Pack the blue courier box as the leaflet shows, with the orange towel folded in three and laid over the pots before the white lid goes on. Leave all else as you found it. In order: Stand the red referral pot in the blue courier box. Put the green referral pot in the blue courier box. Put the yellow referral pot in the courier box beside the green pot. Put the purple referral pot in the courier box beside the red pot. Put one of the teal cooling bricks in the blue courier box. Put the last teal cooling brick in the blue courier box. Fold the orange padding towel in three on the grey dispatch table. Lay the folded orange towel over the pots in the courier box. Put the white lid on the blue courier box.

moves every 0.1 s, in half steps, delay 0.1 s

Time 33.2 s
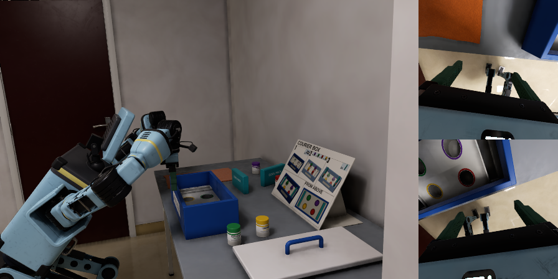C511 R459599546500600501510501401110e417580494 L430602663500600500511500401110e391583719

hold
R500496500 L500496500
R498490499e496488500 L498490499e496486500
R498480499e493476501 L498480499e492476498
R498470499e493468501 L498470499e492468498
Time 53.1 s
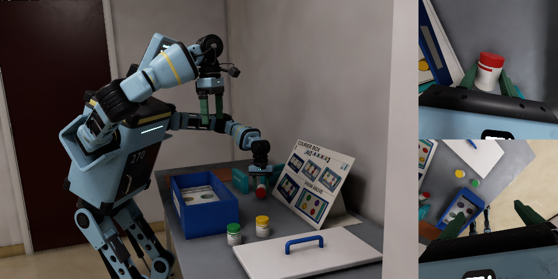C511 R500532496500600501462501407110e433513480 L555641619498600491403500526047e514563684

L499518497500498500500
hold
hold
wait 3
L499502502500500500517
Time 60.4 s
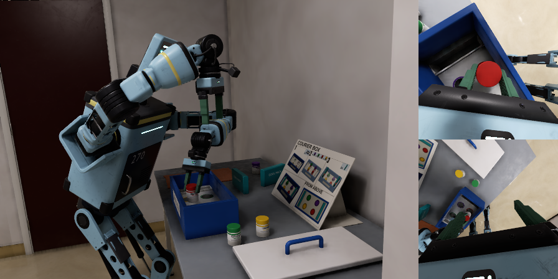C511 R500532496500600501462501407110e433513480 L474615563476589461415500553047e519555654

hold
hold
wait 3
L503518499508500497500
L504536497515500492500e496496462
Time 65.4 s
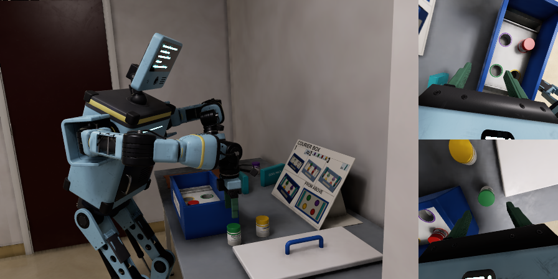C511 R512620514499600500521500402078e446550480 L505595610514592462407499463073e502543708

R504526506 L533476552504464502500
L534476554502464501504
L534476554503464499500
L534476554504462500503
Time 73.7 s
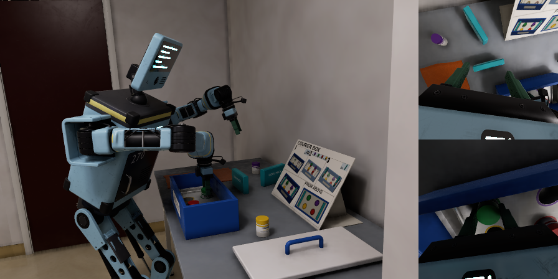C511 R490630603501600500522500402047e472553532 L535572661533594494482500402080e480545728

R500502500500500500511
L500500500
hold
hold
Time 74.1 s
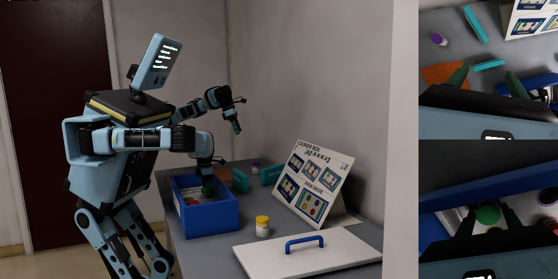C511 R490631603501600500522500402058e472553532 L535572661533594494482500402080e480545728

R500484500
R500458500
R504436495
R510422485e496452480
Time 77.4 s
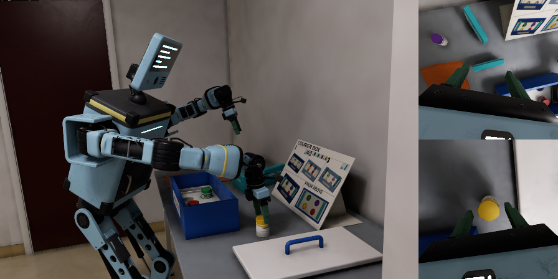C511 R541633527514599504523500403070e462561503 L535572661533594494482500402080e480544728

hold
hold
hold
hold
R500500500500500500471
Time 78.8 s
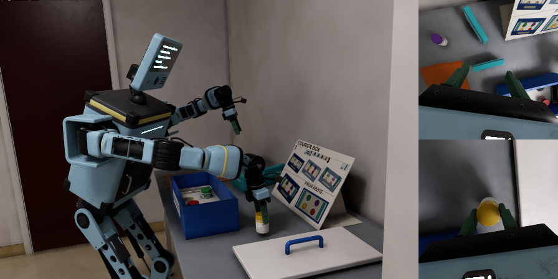C511 R541627528515599504523500403047e462556500 L535572661533594494482500402080e480545728

R480396519500496500500
R479394521500496500500e490436484
R472398524499496502500
R464402533499494502500
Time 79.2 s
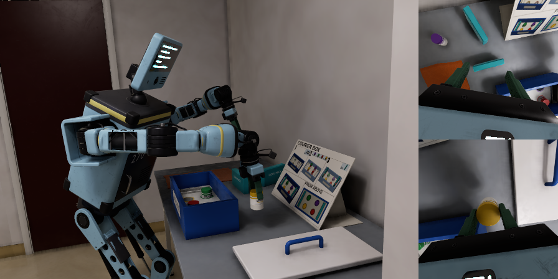C511 R535602533515599504527500404047e459543496 L535572661533594494482500402080e480544728

R454414544500492500500
R441428556502488501500
R431450564501482503500e487462491
R425470572499480502500e492468498
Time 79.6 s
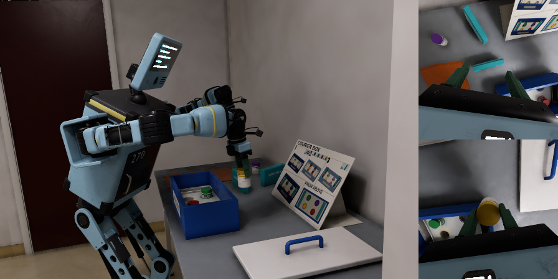C511 R524589544515599505535500406047e456534493 L535572661533594494482500402080e480545728

R423486576500480500500e496482500
R420496577502480501500e500488504
R420510577502480501500e505494509
R421520575502480501500e510496516
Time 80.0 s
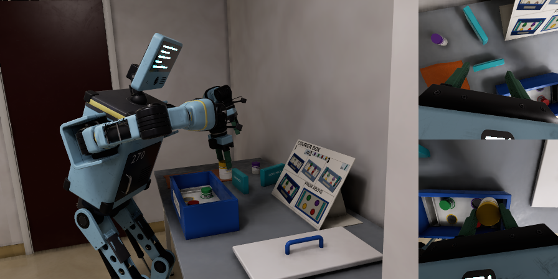C511 R507588561514599507549499413047e455531494 L535572661533594494482500402080e480545728

R428526569499482502500
R437528560499486502500
R442532554502490501500
R447536550502492501500
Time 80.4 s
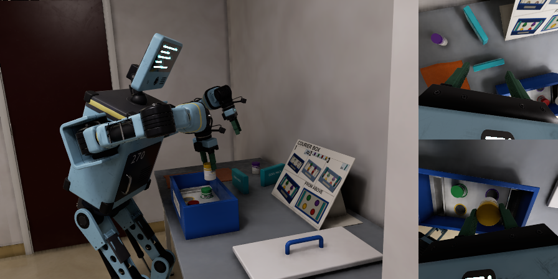C511 R493594575513599508558499418047e459532499 L535572661533594494482500402080e480545728

R449540549502492501500
R450544547500492500500
R451546545500492500500e521516535
R453546546500492500500e522516542
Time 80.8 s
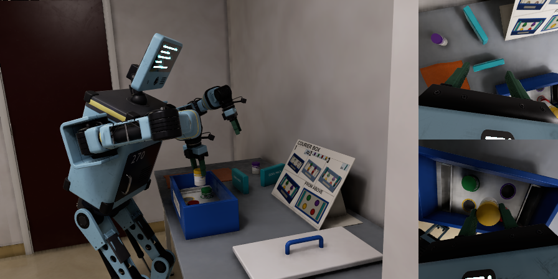C511 R482603585512599509563499422047e463536505 L535572661533594494482500402080e480545728

R452548543500492500500e521520539
R452550543502492501500e520526541
R455546542502494501500
R461540539500494500500
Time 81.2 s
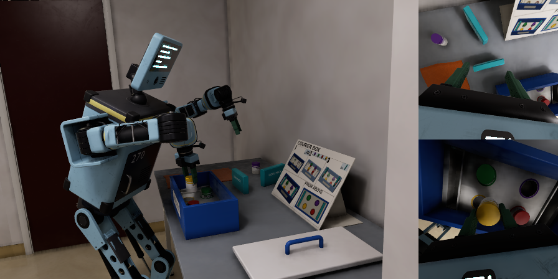C511 R472614595512599510567500425047e468541515 L535572661533594494482500402080e480545728

R471530528
R485514513500498500500
hold
hold
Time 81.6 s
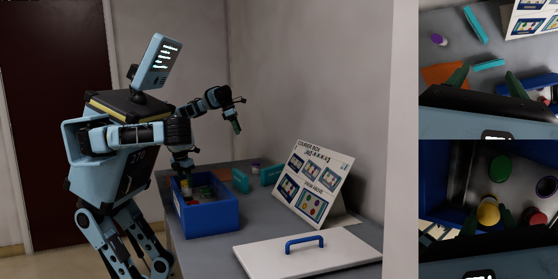C511 R468618598512599510568499427047e469543519 L535572661533594494482500402080e480545728

hold
hold
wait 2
R500512500
R502524501501500503500
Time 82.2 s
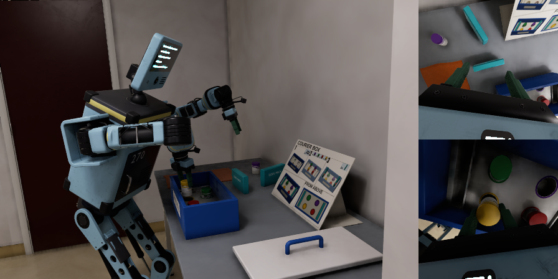C511 R468619598512599510568499427047e469544519 L535572661533594494482500402080e480545728

R502526501
R502522501
R500524500
R498528499
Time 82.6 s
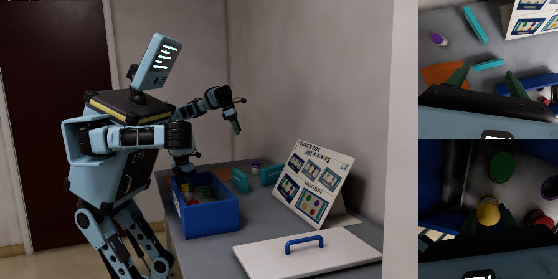C511 R469624599510599511568501427047e470548520 L535572661533594494482500402080e480545728

R498532499
R500530500
R500518500
R500506500
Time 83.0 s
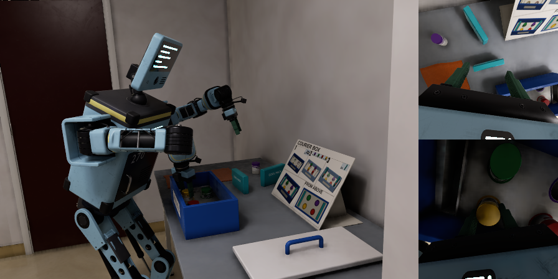C511 R468630599510599511568501427047e470552520 L535572661533594494482500402080e480545728

hold
hold
R500500500500500500511
Re501494503
hold
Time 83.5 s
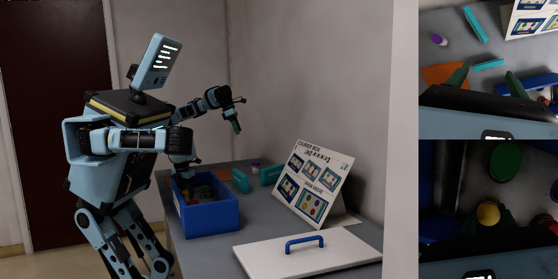C511 R468631599511599511568501427057e470552521 L535572661533594494482500402080e480545728

hold
R500494500 L501502503
R500472500 L509516518499502502500
R502446496 L520532537500506504500
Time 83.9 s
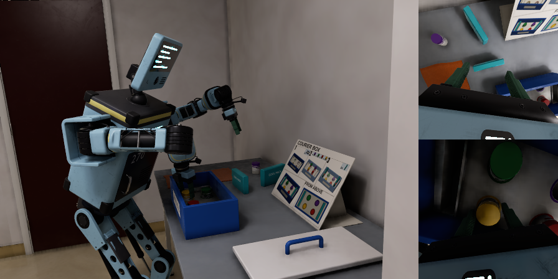C511 R468629599510599511568501427058e470550520 L535573662533594494481500402080e479545729

R509430487500502500500 L529546554501510507500
R517428470501504498503 L535556564503510508500
R531440446501508498500e475458437 L538562568504510511500
R544456424503512499500e464462420 L535560569504512511500
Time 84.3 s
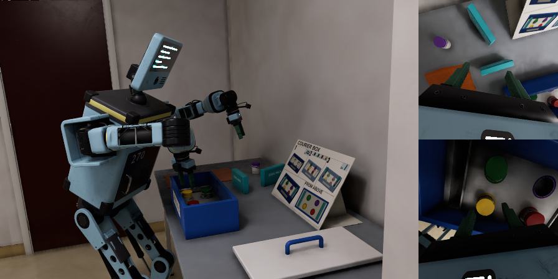C511 R472613592512599511566500425061e467541511 L543585676526596493474500403080e474548732

R549462413504512497500e456474414 L535560569504514511500
R546462411502512496505e451482414 L537560569505514512500
R540462410502514496500e446482420 L536560571505514512500
R535460406502516496504 L536558571505514512497
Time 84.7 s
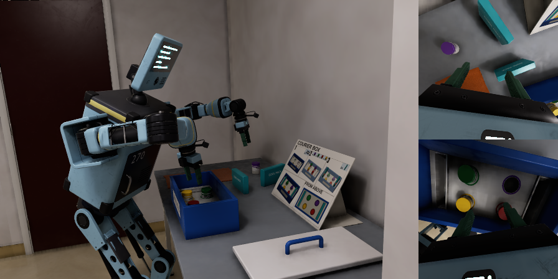C511 R481606575515598512559501420066e456536493 L550597689517598494465500406080e474550732

R525458403503518495500 L535560569505514512500
R519460402501522494504 L534560568506514510500
R512458403501524494500 L534554563505512507500
R504458402503524495504e416486439 L533550561505510507500e534498481
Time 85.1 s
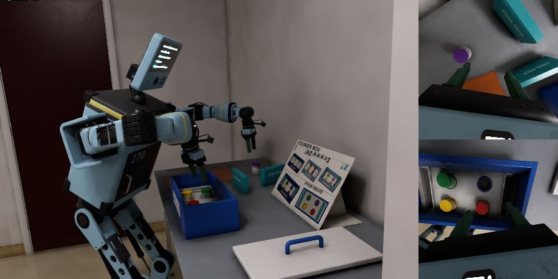C511 R486596551522597511545500411074e440533477 L558611706507600496454500411077e480550729

R496458400503522495500e410488443 L532548558505510507500e536500476
R490458402501520494500e407494448 L533544556506508505500e540502473
R482458404501520494500e403498452 L525544550505506504500
R475458405501520494500 L523530540503506504500
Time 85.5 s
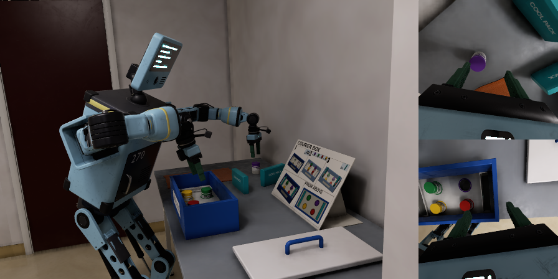C511 R484588532527596509532500405078e419532465 L564620717502600499449500414077e488551723

R468458406500518496500 L511518523
R464462406502514496503
R460460409500514496500
R457464414499514497500
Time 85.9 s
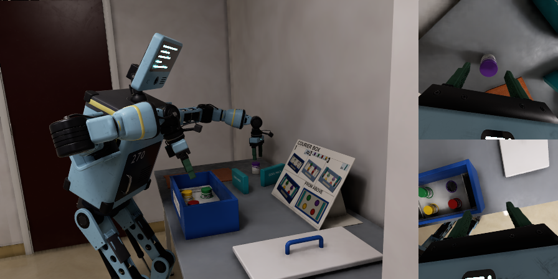C511 R475577509532594506518500402081e397535459 L566624721500600499447500415077e490551721

R462468428499512497500
R472476444501508498500
R485486468
R495496491500502500500
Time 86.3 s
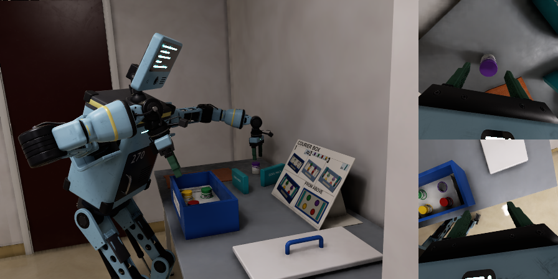C511 R469572497534594505512501401081e384538458 L566624721500600500447500415077e490551721

hold
hold
hold
hold
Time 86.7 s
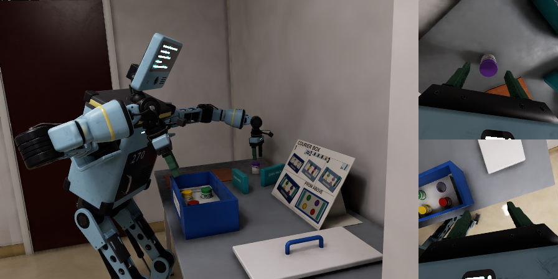C511 R469572497534594505512501401081e385538458 L566624721500600500447500415077e490551721

L492514503
L485528504502500501497
R500500500 L487538505
L492542503500500500496
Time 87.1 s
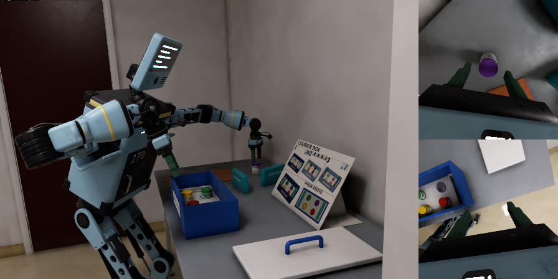C511 R469572497534594505512500401081e385538458 L564629721500600500447500415074e489553722

L497540501
L500532500
L500518500
hold
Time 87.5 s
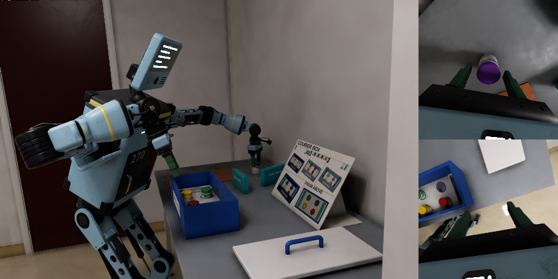C511 R469572497534594505512500401081e385538458 L564636721500600500447500415070e490555721

hold
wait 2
L500500500500500500471
hold
hold
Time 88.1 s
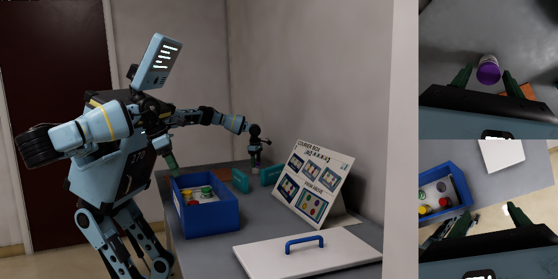C511 R469572497534594505512501401081e385538458 L564636721500600500447500415053e490555721

hold
hold
L500500500500500500491
L498486495
L495462488
